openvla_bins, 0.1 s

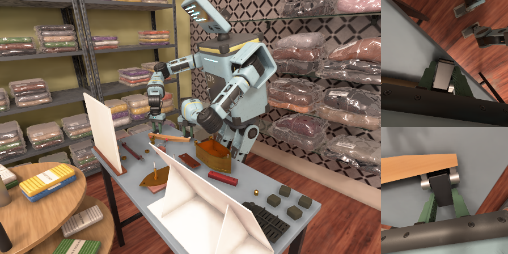R -216 27 1428, 2 91 41, -95 -11 31, 30. L -15 50 1359, 3 91 41, 94 11 -31, 34. Base. Camera 609, -3 -91 -40

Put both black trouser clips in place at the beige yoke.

128 128 128 128 128 128 92 128 128 128 128 128 128 92 128 128 128
